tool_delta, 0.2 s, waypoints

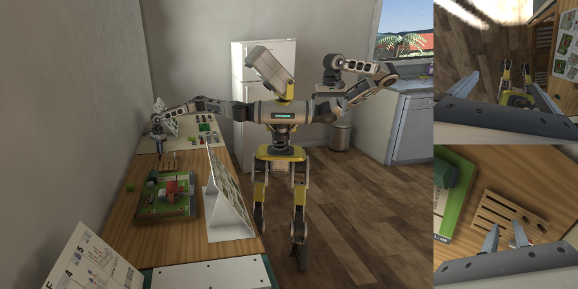R -389 648 1473, -3 100 -3, -73 0 68, 29. L 452 331 1066, 0 100 0, -98 0 22, 110. Base. Camera 1540, -2 39 92, 100 5 0

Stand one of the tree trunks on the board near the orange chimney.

R502499500500500500500 L500499500500500500500 B500500491
